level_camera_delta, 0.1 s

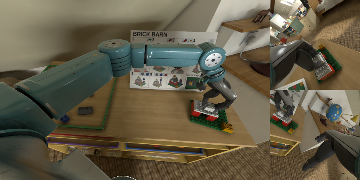R 455 257 -19, 0 100 0, 53 0 85, 96, tips 15 -12 123, 21 106 124, 4 106 125. L 313 363 232, 0 100 -1, -94 0 35, 25, tips 15 -26 124, 24 -67 125, 6 -67 125. Base. Head 32 49. Camera 456, 0 76 66, 100 0 0

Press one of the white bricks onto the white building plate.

R500500500500500500500t500500500 L503511500500500499486t504466486i498518494m499517493 B500500500
